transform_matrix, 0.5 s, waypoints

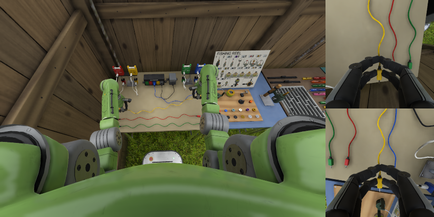R 545 -277 106, 2 1 -100, 97 24 2, 0, tips 19 -3 146, 18 6 147, -18 10 146, -18 -11 146. L 472 278 75, -5 0 -100, -99 13 5, 0, tips 18 3 147, 18 -6 147, -18 -11 145, -18 10 145. Base. Camera 96 -3 816, 45 -2 -90, -4 -100 0
right matrix: -0.238 0.971 0.018 0.545 0.971 0.238 0.005 -0.277 0.001 0.019 -1.000 0.106; gripper: 0.000; thumb: 0.019 -0.003 0.146; index: 0.018 0.006 0.147; middle: -0.018 0.010 0.146; ring: -0.018 -0.011 0.146
left matrix: -0.135 -0.990 -0.051 0.472 -0.991 0.135 0.004 0.278 0.003 0.051 -0.999 0.075; gripper: 0.000; thumb: 0.018 0.003 0.147; index: 0.018 -0.006 0.147; middle: -0.018 -0.011 0.145; ring: -0.018 0.010 0.145
base: 0.000 0.000 0.000

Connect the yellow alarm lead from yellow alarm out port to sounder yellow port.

right matrix: -0.653 0.758 0.011 0.521 0.758 0.653 0.006 -0.201 -0.002 0.012 -1.000 0.149; thumb: 0.018 0.034 0.115; index: 0.018 -0.047 0.094; middle: -0.018 -0.040 0.099; ring: -0.018 0.040 0.099
left matrix: -0.620 -0.767 -0.166 0.482 -0.784 0.612 0.102 0.246 0.023 0.193 -0.981 0.116; thumb: 0.018 -0.037 0.113; index: 0.018 0.046 0.095; middle: -0.018 0.039 0.101; ring: -0.018 -0.038 0.101
